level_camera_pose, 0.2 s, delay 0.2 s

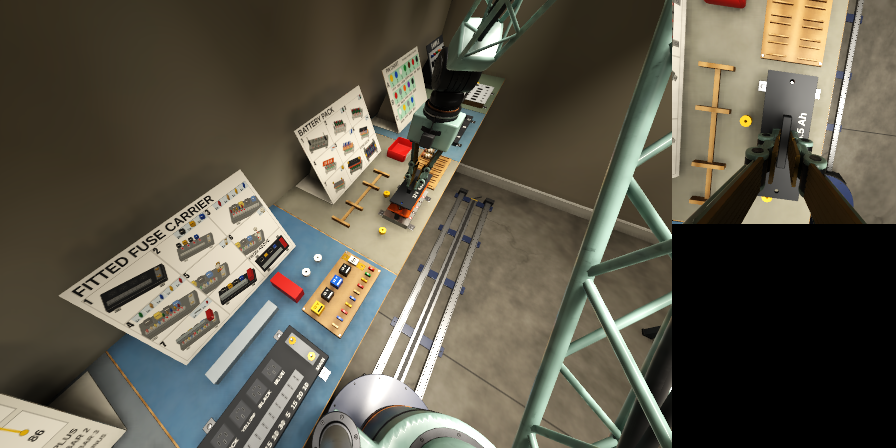R 274 536 589, 0 100 0, 83 0 -56, 13. Base. Camera 1513, 0 80 60, 100 0 0
R568634397500600500583500444013 B500500500

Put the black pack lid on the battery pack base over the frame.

R568637397500600500583500444000
